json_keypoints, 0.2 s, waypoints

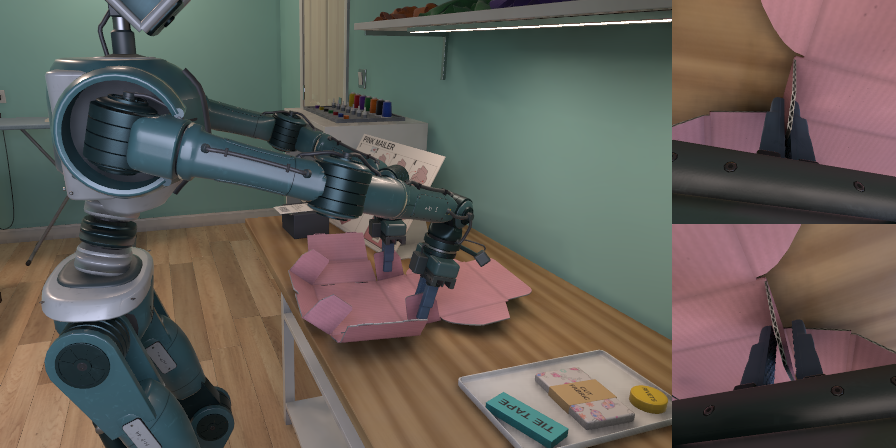R 546 -118 42, -24 0 -97, 0 -100 0, 18. L 548 116 41, -1 2 -100, -1 -100 -2, 2. Base. Camera 182 -1023 530, 20 93 -31, 98 -20 1
{"right": {"points": [575.0, -117.1, 158.3, 545.9, -98.7, 41.8, 545.7, -136.3, 42.0]}, "left": {"points": [549.8, 114.4, 160.7, 548.2, 105.1, 40.5, 548.4, 127.3, 40.9]}, "base": [0.0, 0.0, 0.000]}

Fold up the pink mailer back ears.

{"right": {"points": [574.1, -116.6, 161.0, 540.5, -98.4, 45.7, 540.4, -135.9, 45.9]}, "left": {"points": [524.3, 115.1, 160.3, 541.8, 106.2, 41.4, 542.1, 126.2, 41.7]}}
